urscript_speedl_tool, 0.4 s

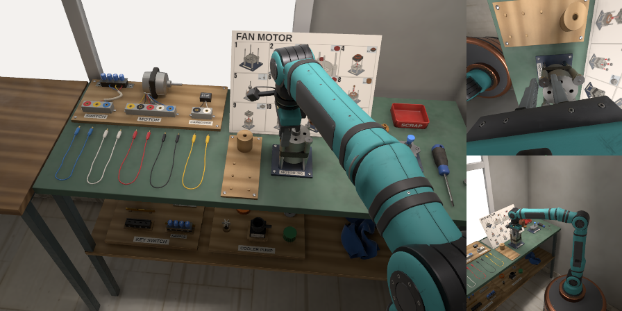R 123 751 731, 0 100 0, -6 0 100, 27. Camera 882, -1 75 67, 100 1 0

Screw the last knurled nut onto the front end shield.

speedl(in_tool([-0.001, 0.001, -0.017, 0.00, 0.00, -0.01]), a=5)
rq_move(186)
